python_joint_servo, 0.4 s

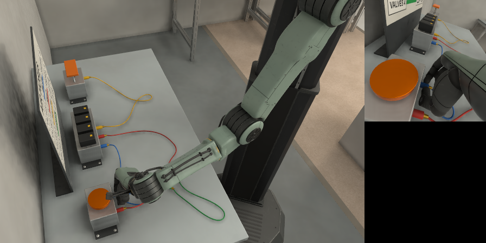R joints 41 22 62 -40 -82 121, 424 -482 37, 18 -27 -94, -86 -50 -2, 2, tips 20 40 128, 24 68 131, 8 54 76, -14 52 67. Torso joints 820. Base. Camera 889 -169 1013, -66 -14 -74, -27 96 5
arm.servo_j([0.707, 0.391, 1.075, -0.703, -1.436, 2.109])
arm.gripper.move(0.002)
arm.move_thumb(0.020, 0.040, 0.128)
arm.move_index(0.024, 0.068, 0.131)
arm.move_middle(0.008, 0.054, 0.076)
arm.move_ring(-0.014, 0.052, 0.067)
torso.move(0.820)
base.move(0.000, 0.000, 0.000)

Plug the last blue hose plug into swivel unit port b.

arm.servo_j([0.707, 0.391, 1.073, -0.703, -1.436, 2.110])
arm.gripper.move(0.018)
arm.move_thumb(0.021, 0.030, 0.129)
arm.move_index(0.023, 0.081, 0.130)
arm.move_middle(0.008, 0.054, 0.083)
arm.move_ring(-0.014, 0.050, 0.073)
